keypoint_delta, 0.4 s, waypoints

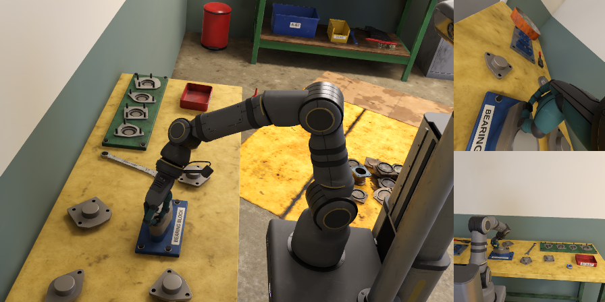R -83 768 767, -2 100 -2, -55 -2 -84, 5, tips 15 27 90, 15 52 92, 6 37 53. Base. Camera 836, 6 58 81, 99 -11 0

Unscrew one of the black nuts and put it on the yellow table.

R496500499485501493529500499t501515492i504484491m500500500 B500500500
